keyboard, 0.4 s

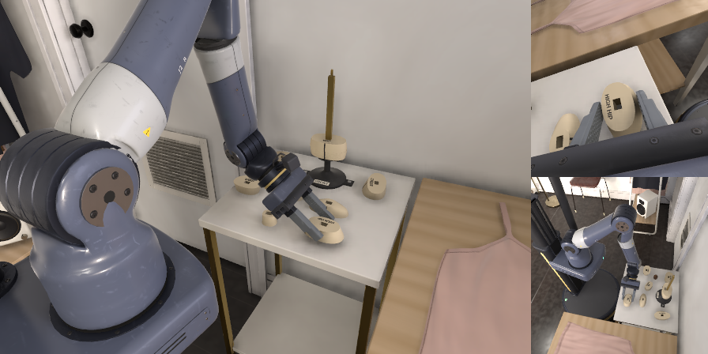R 90 473 553, 67 63 -40, -51 0 -86, 49. Base. Camera 507, -3 54 84, 100 5 0

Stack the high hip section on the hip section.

> a10 r24 w46 q13 j1 x3
